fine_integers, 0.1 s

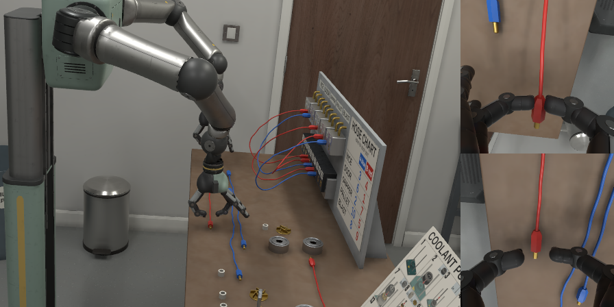R 456 -160 32, 5 -1 -100, 99 16 4, 26, tips 0 -23 129, 23 103 129, 0 21 130, -23 102 129. L 454 340 76, 4 2 -100, -100 -3 -4, 8, tips 0 16 128, 23 -79 145, 0 -10 129, -23 -78 145. Base. Camera 378 -1757 818, 7 94 -34, 100 -4 9
45597,-16048,3239,20139,23609,382,2624,0,-2324,12857,2303,10272,12891,0,2070,13041,-2303,10232,12932,45354,33961,7599,-22262,21574,-269,762,0,1578,12784,2303,-7928,14487,0,-954,12873,-2303,-7796,14466,0,0,0

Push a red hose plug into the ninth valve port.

45729,-15583,1567,21160,22689,319,2595,0,-2317,12862,2303,10267,12896,0,2023,13006,-2303,10271,12872,45367,33938,7588,-22262,21573,-261,0,0,-92,11513,2303,-7886,14506,0,1169,11657,-2303,-7794,14454,22,2,0
